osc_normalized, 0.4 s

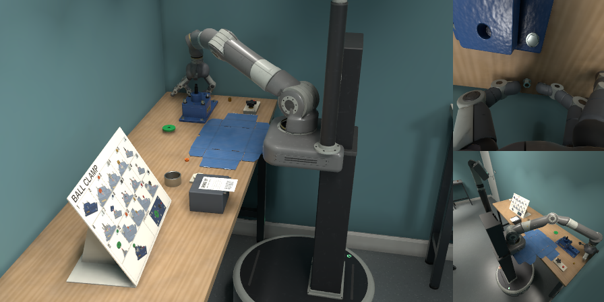R 596 -536 12, 2 -14 -99, 99 12 0, 27, tips 0 -26 158, 30 124 157, 0 24 160, -30 123 159. Base. Camera -110 1823 953, 21 -87 -45, -97 -23 -1

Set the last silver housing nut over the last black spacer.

[0.004, 0.002, -0.014, 0.000, 0.000, 0.000, 0.77, 0.000, 0.032, 0.000, 0.000, 0.000, 0.000, 0.000, -0.031, 0.004, 0.000, -0.010, 0.010, 0.000, 0.000, 0.000]
